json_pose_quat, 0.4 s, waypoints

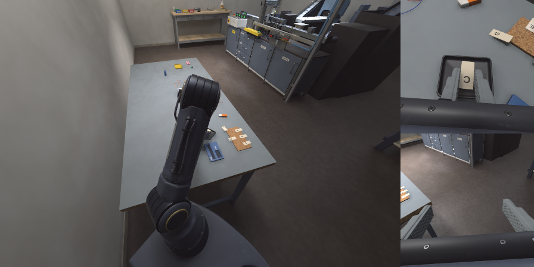R 323 -332 295, 91 25 -34, 27 -96 2, 110. L 504 392 31, 76 5 -65, 7 -100 0, 22. Camera 32 51 659, 52 43 -74, 64 -77 0
{"right": {"position": [0.323, -0.332, 0.295], "rotation": [0.072, -0.810, -0.116, -0.570], "gripper": 0.110}, "left": {"position": [0.504, 0.392, 0.031], "rotation": [0.015, -0.909, -0.030, -0.416], "gripper": 0.022}}

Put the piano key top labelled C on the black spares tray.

{"right": {"position": [0.323, -0.333, 0.295], "rotation": [0.072, -0.810, -0.116, -0.571]}, "left": {"position": [0.504, 0.393, 0.020], "rotation": [0.015, -0.908, -0.031, -0.417], "gripper": 0.037}}
